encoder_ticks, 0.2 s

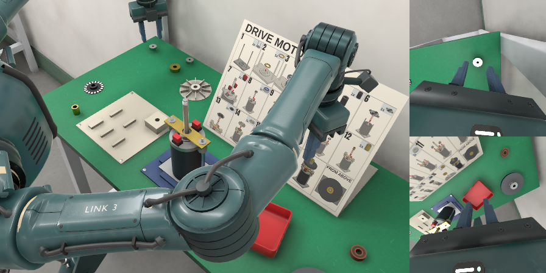R joints 109 34 -98 68 -76 99 -147, 559 -240 1046, -1 0 -100, 2 -100 0, 26. L joints 98 56 -119 57 -72 73 83, 528 507 853, 1 -1 -100, 100 -6 1, 42. Torso joints 347. Base. Camera 186 -603 1587, 30 62 -73, 90 -43 0
3288,2439,930,2825,1181,3170,373,26,3163,2685,690,2693,1225,2881,2997,42,347,0,0,2048

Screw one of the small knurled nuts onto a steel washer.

3288,2439,929,2825,1181,3170,373,26,3161,2682,684,2690,1229,2875,2995,42,348,0,0,2048
